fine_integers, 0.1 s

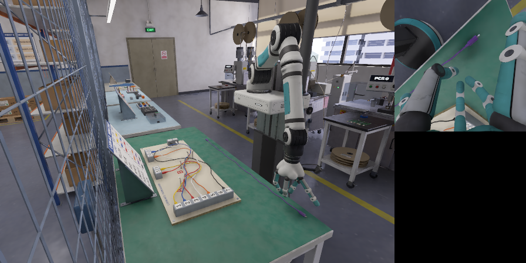R 264 469 884, 0 -1 -100, 100 -7 0, 21, tips 0 -19 147, 113 -37 129, 11 15 147, -11 15 147, -113 -37 129. Base. Camera 883 987 1443, -36 -86 -36, -92 40 -4
26447,46905,88357,22934,21371,-25,2095,0,-1855,14659,11307,-3673,12897,1103,1478,14653,-1077,1496,14678,-11299,-3670,12889,0,0,0

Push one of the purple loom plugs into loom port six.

23941,49713,87151,23794,20486,58,2088,0,-1883,14669,11304,-3714,12866,1131,1500,14668,-1102,1453,14690,-11236,-3666,12861,-6,6,2
